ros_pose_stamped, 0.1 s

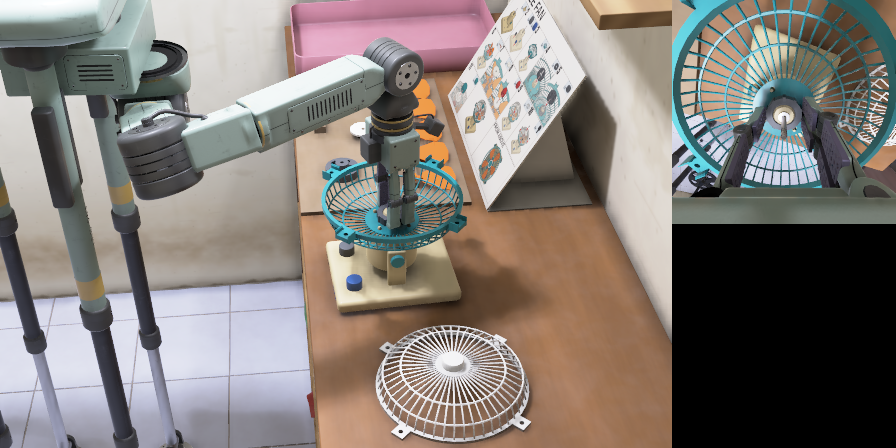R 614 -147 143, 0 0 -100, 44 -90 0, 46. Base. Camera 578 -1473 1084, -3 81 -59, 100 2 -3
pose: {position: {x: 0.6144, y: -0.1471, z: 0.1429}, orientation: {x: -0.974, y: -0.226, z: 0.000, w: 0.000}}
gripper: {position: 0.0455}
base: {forward: 0.0000, left: 0.0000, turn_left: 0.000}

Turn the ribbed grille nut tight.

pose: {position: {x: 0.6144, y: -0.1469, z: 0.1430}, orientation: {x: -1.000, y: 0.008, z: 0.000, w: 0.000}}
gripper: {position: 0.0366}
